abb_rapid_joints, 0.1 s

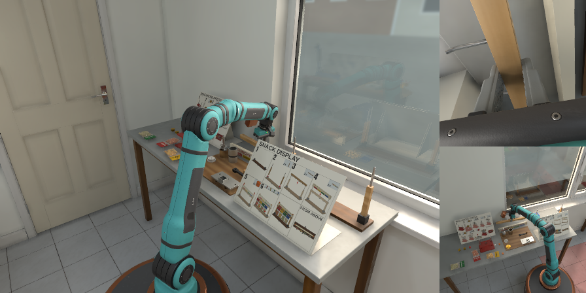R joints -34 16 89 12 70 -72, 671 469 79, -4 20 -98, -97 -22 -1, 23. Base. Camera -15 -894 779, 28 86 -42, 95 -31 -2
MoveAbsJ [-34.4,15.8,89.2,11.6,70.4,-72.0], vmax, fine, tool0;
g_MoveTo 23.2;
Set_base [0.0,0.0,0.0];

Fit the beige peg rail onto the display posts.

MoveAbsJ [-34.4,11.2,88.6,10.0,73.2,-58.3], vmax, fine, tool0;
g_MoveTo 0.0;
Set_base [0.1,-0.2,0.0];
